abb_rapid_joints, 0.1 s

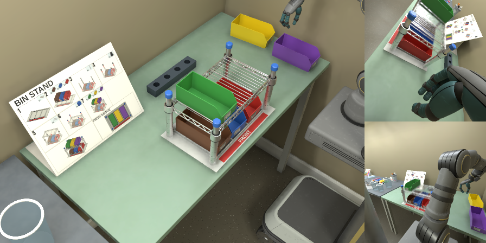R joints 16 17 -11 88 30 79 -100, 454 -101 245, -7 -17 -98, 37 91 -18, 16, tips 13 25 104, 17 54 105, 3 53 105. Torso joints 580. Base. Camera -101 1189 1146, 44 -51 -74, -75 -66 1
MoveAbsJ [15.5,16.8,-10.6,87.6,30.1,79.3,-99.9], vmax, fine, tool0;
g_MoveTo 15.7;
Set_thumb [12.9,25.1,104.2];
Set_index [17.4,53.5,104.9];
Set_middle [3.0,53.3,104.8];
Set_torso [579.7];
Set_base [0.0,0.0,0.0];

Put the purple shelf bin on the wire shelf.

MoveAbsJ [21.9,27.7,-10.0,82.2,28.4,83.1,-122.7], vmax, fine, tool0;
g_MoveTo 16.1;
Set_thumb [12.9,24.2,104.1];
Set_index [17.2,54.3,105.0];
Set_middle [2.8,53.4,104.1];
Set_base [-0.1,-0.1,0.0];
